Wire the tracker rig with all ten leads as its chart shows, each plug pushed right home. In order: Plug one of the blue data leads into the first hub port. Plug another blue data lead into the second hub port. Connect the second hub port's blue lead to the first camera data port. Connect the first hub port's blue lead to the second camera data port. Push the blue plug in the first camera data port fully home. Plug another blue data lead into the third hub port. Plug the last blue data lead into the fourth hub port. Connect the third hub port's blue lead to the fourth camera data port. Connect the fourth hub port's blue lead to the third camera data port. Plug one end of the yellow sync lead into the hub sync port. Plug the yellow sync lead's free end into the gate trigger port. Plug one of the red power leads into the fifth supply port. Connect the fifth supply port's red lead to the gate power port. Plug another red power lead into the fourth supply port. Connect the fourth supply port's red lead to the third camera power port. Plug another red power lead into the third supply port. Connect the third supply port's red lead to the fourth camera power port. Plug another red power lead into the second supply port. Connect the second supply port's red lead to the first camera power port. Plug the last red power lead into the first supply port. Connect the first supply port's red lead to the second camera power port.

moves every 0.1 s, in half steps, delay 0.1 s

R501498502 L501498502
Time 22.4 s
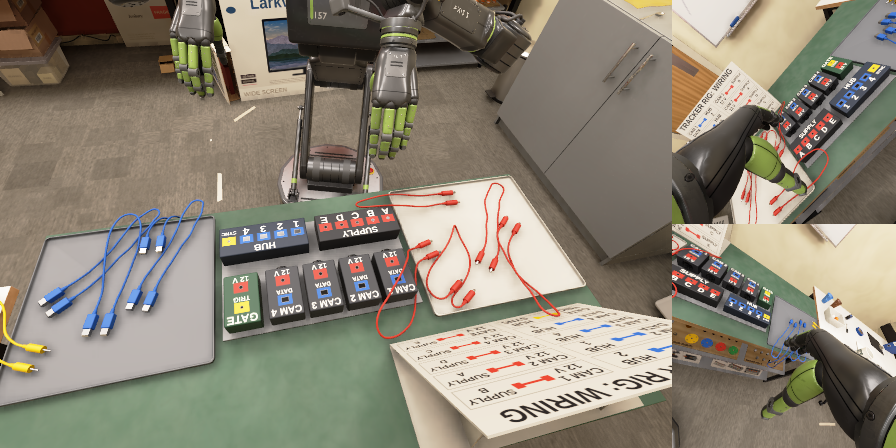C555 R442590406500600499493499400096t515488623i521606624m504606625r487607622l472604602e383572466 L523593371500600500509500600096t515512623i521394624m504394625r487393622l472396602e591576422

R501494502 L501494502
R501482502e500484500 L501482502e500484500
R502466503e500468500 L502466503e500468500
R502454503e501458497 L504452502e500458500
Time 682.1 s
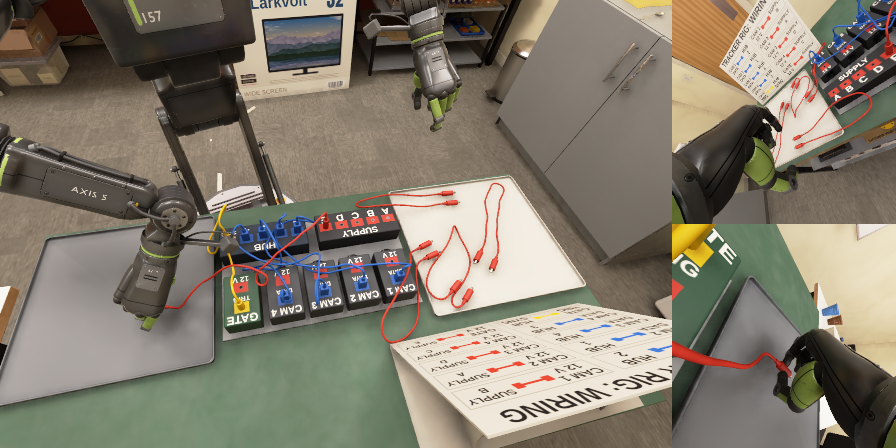C555 R420647302457590501497500400002t518534606i519558608m506545565r490543558l478541553e380556324 L552602393516599505470500595039t515491615i515416616m506456574r490460566l478461560e541545490

R497498502500464500500
R495500503502464499500e456506501
R496498500502462499500e453510503
R496498500499462498500t500504499
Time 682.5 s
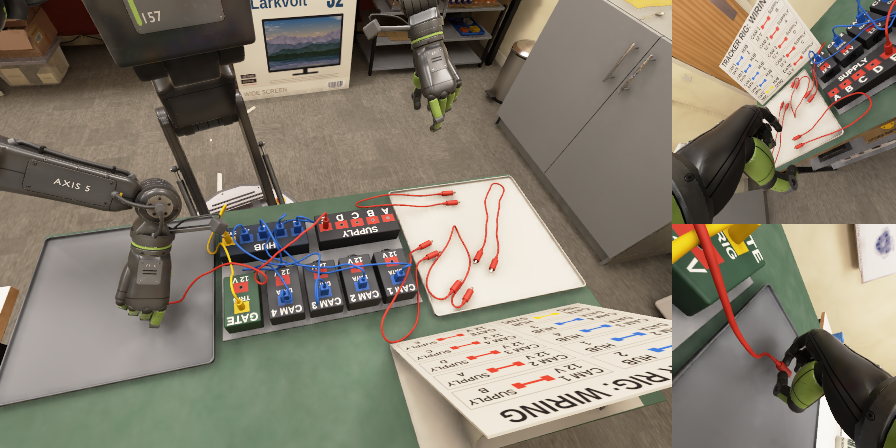C555 R420647302459591490525500403002t518534606i519558608m506545565r490543558l478541553e372557324 L552602393516599505470500595039t515491615i515416616m506456574r490460566l478461560e541545490

R497498502499464498500t500503499
R497498502500464500500e457504506
R494500501500462500500
R494500501499462498500t500504499i500495497e450504510
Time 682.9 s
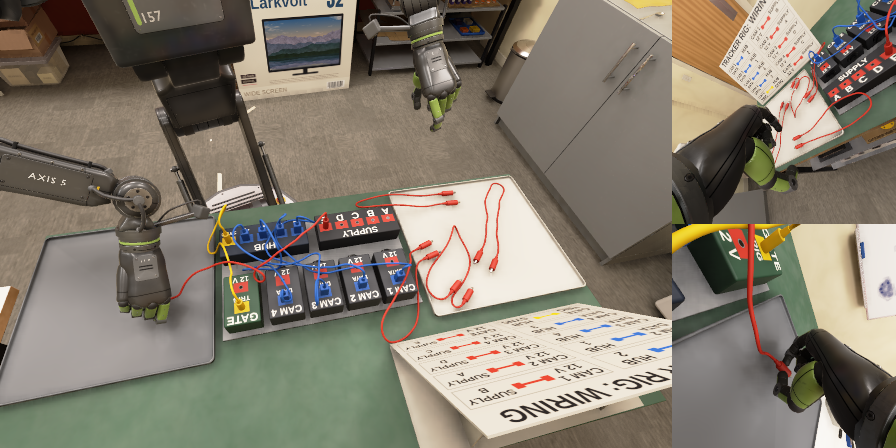C555 R420647302463590478551500414002t518534606i519558608m506545565r490543558l478541553e363557325 L552603393516599505470500595039t515491615i515416616m506456574r490460566l478461560e541545490

R496496500499464498500t500503499e451504512
R494498501502464499500t500504499
R496500500502464499500t500503499i501496498
R496500500499464498500t500504499
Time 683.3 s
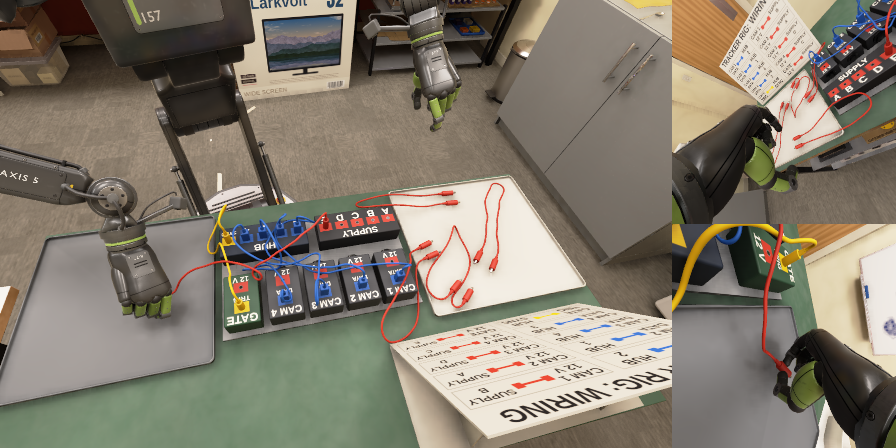C555 R420647302471590469573500432002t518534606i518558608m506545565r490543558l478541553e353558327 L552602393516599505470500595039t515491615i515416616m506456574r490460566l478461560e541545490

R494498501499462498500t500503499e457500515
R494498501500462500500
R494498501502464499500i501495497
R496498498501464497500
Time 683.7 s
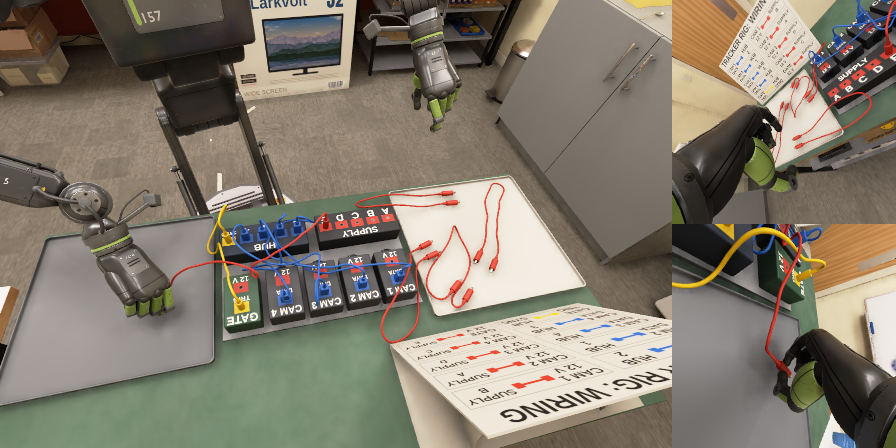C555 R420647302480590462589500455002t518534606i519558608m506545565r490543558l478541553e345557329 L552603393516599505470500595039t515491615i515416616m506456574r490460566l478461560e542545490

R494498499500464500500e474496511
R494498499500462500500
R494498499501464497500
R496498500501466497500
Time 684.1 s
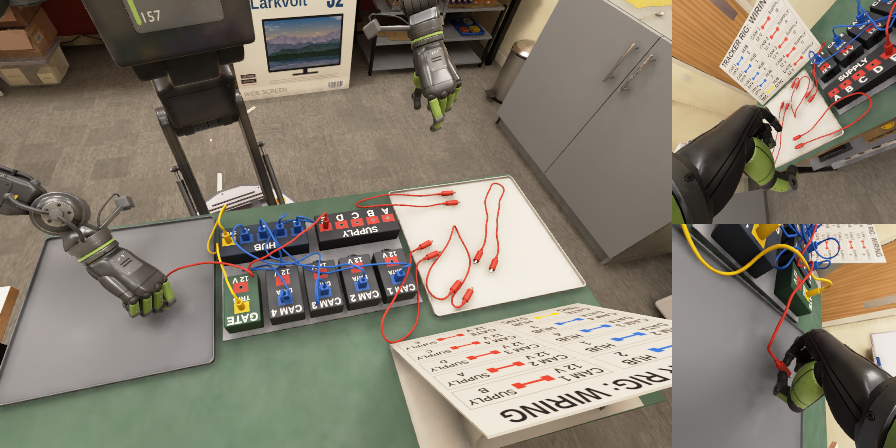C555 R419647301492590458598501482002t518534606i519558608m506545565r490543558l478541553e340555331 L552602393516599505470500595039t515491615i515416616m506456574r490460566l478461560e542545490

R496506500500474500500
R497516499500484500500
R498518501500492500500
R498516501
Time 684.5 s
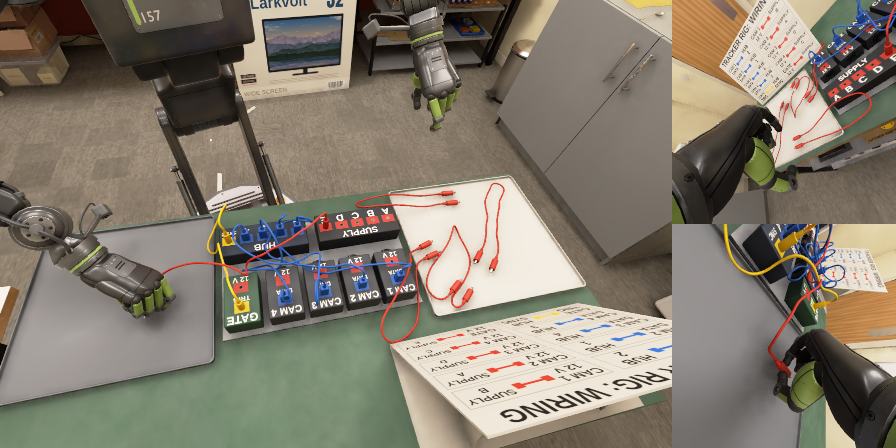C555 R419649301501590457600500502002t518534606i519558608m506545565r490543558l478541553e340553331 L552602393516599505470500595039t515491615i515416616m506456574r490460566l478461560e542545490

R498512501
R498510501
hold
R498500501
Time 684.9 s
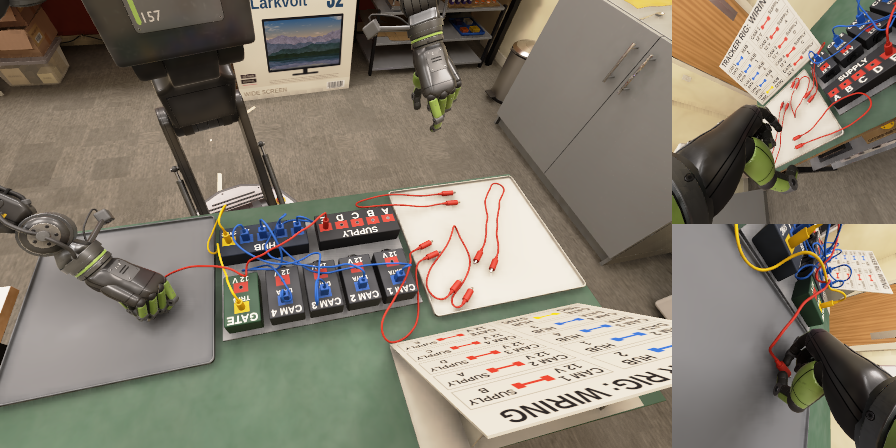C555 R419652301501591458600500503002t518534606i519558608m506545565r490543558l478541553e340556331 L552602393516599505470500595039t515491615i515416616m506456574r490460566l478461560e542545490

Ri500496498
hold
hold
Rt500501500i500499500
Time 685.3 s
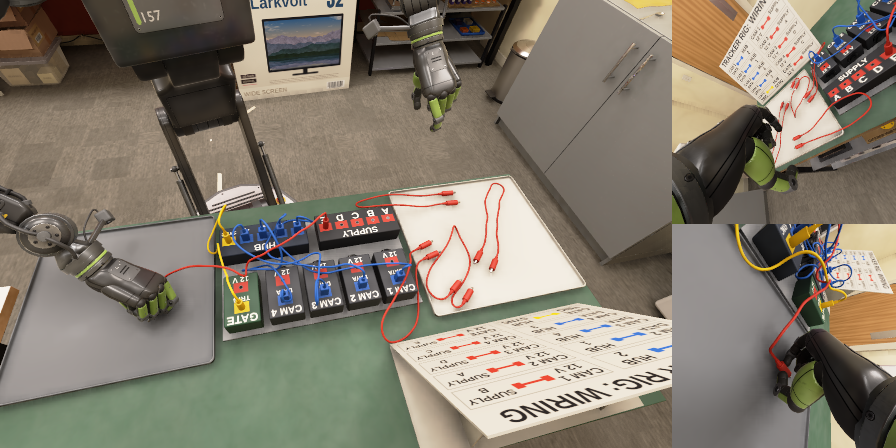C555 R419652301501591458600500503002t518534606i518558607m506545565r490543558l478541553e340556332 L552602393516599505470500595039t515491615i515416616m506456574r490460566l478461560e542545490

Rt500499500i500501500
Rt500496500i500503500
Rt500494502i500505500
Rt499490500i499511500m500499504r500498503l501498502
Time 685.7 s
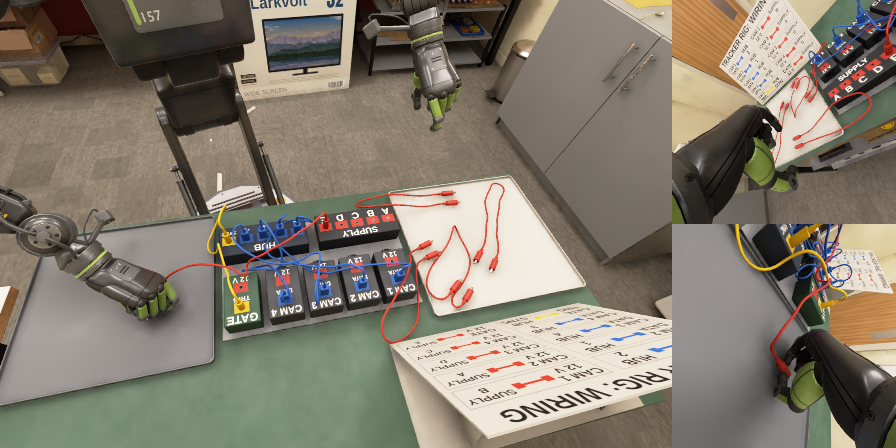C555 R419652301501591458600500503005t518532606i518559607m506545565r490543558l478541553e340556332 L552602393516599505470500595039t515491615i515416616m506456574r490460566l478461560e542545490

Rt499490500i498512500m500499507r500498504l500499504
Rt499491500i498510500m500499507r500500504
Rt500499500i499507500m500500505r500500504l500500503
R498494501t500503499i500499500m500500503r500499504l501499503
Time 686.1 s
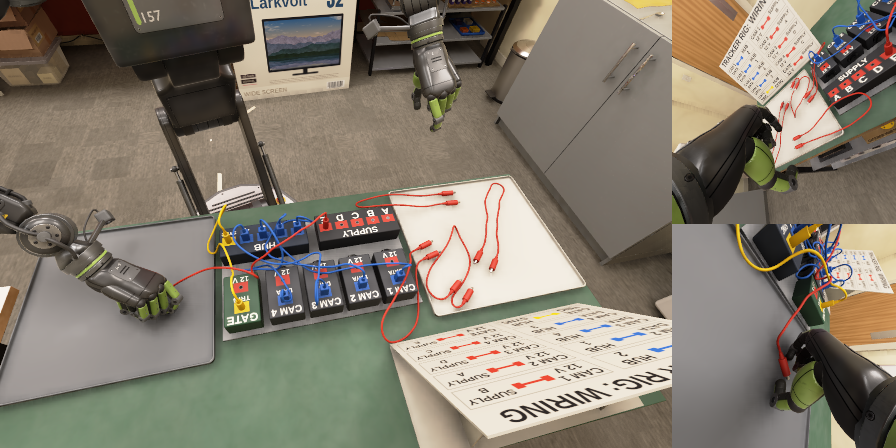C555 R419652301501591458600500503021t517521606i517571607m506543572r490541562l478540556e340556332 L552602393516599505470500595039t515491615i515416616m506456574r490460566l478461560e542545490

R500490500t500507499i501493499m500500499r500499501l501500501
R500478500t500505499m500500497r500500497l501501498
R499468503i501495499r500500497l501501497
R498458501t500498501i500501501m500500502r500500502l500499502
